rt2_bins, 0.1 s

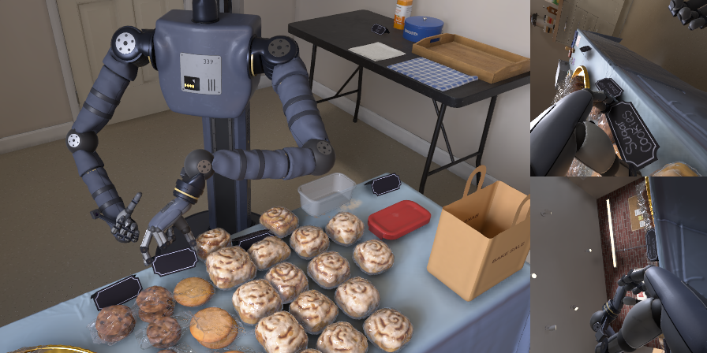R 456 -99 37, -4 50 87, 100 8 0, 92, tips 15 -7 124, 21 100 125, 4 100 125, -12 101 122, -28 100 104. L 616 77 49, 35 26 -90, -56 83 2, 90, tips 14 9 123, 23 -103 123, 5 -88 125, -10 -43 56, -22 -42 51. Camera 1399 461 835, -81 -17 -55, -21 98 1

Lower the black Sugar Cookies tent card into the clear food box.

0 128 128 132 128 128 128 10 128 128 128 128 128 128 128 128 128 128 128 128 128 128 128 128 128 132 128 128 128 56 128 128 128 128 128 128 128 128 128 128 128 128 128 128 128
